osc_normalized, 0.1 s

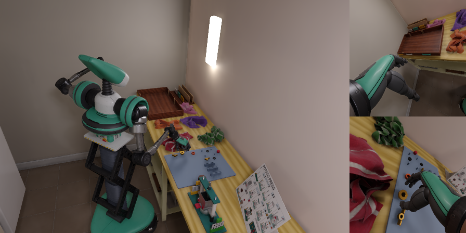R 344 -380 875, 0 0 -100, 55 -83 0, 51, tips 15 14 125, 24 80 126, 7 80 125, -10 40 66, -21 39 60. L 394 314 1250, 0 0 -100, -100 0 0, 96, tips 15 12 123, 21 -106 124, 4 -106 125, -13 -107 122, -28 -104 102. Base. Camera -959 -1010 2044, 75 41 -52, 50 -86 4

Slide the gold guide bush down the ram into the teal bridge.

[0.000, 0.000, 0.000, 0.000, 0.000, 0.000, -0.05, 0.000, 0.000, 0.000, 0.000, 0.000, 0.000, 0.000, 0.000, 0.000, 0.000, 0.000, 0.000, 0.000, 0.000, 0.000, 0.000, 0.000, 0.000, 0.000, 0.000, 0.000, -1.00, 0.000, 0.000, 0.000, 0.000, 0.000, 0.000, 0.000, 0.000, 0.000, 0.000, 0.000, 0.000, 0.000, 0.000, 0.000, 0.000, 0.000, 0.000]
